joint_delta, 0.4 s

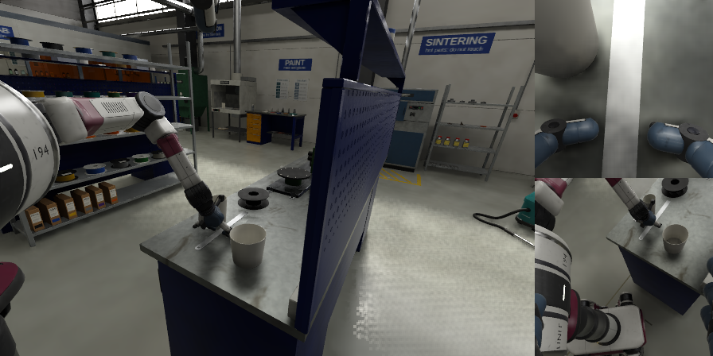R joints 146 54 81 109 -20 -71 69, 325 -91 623, -5 76 -65, 99 -5 -14, 126, tips 0 -75 145, 23 74 147, 0 74 147, -23 74 147. L joints 102 65 27 108 38 49 30, 436 509 2, 30 36 -89, 74 -68 -2, 35, tips 0 27 128, 23 -103 129, 0 -26 130, -23 -107 125. Torso joints 325. Camera 387 -325 542, 25 90 -35, 97 -26 4

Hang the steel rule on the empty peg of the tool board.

R499496500497500501500500 L481500504490484483518494t500498500i500504504m500506498r500506506
